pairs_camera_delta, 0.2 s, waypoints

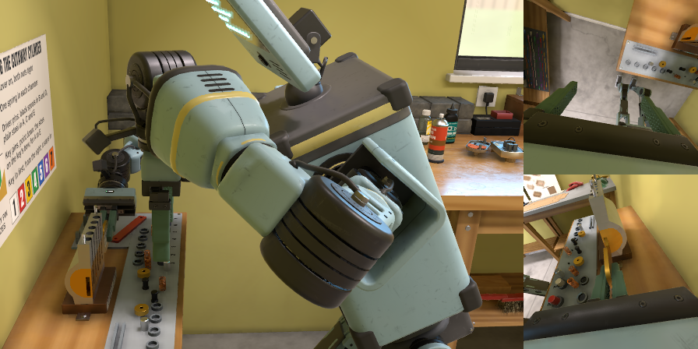R -337 131 1230, 7 70 -71, -99 -1 -11, 6. L -134 77 777, -5 94 34, -11 -34 93, 110. Base. Camera 608, 4 -94 -34

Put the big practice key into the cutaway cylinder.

R: position x=+3 y=+8 z=-21 rotation rx=-0.1 ry=+0.0 rz=+0.0 grip=-5 | L: position x=+0 y=+0 z=+0 | base forward=+0 left=+0 turn_left=+0.0
